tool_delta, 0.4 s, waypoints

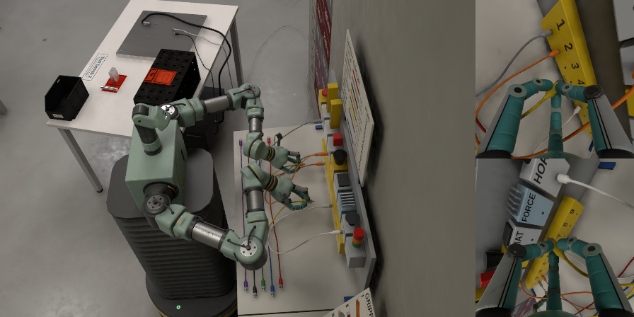R 89 1477 952, 75 66 -7, -65 76 6, 9, tips 0 -10 143, 13 6 144, -13 5 145. L 80 1609 1221, 72 68 14, 67 -73 13, 9, tips 0 10 143, 13 -5 144, -13 -5 145. Base. Camera 2553, -8 78 62, 99 11 0

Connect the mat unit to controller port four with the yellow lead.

R433485551502497498491t500500500i483497491m518497491 L463506564499497502491t500496497i487505493m514505492 B500500500
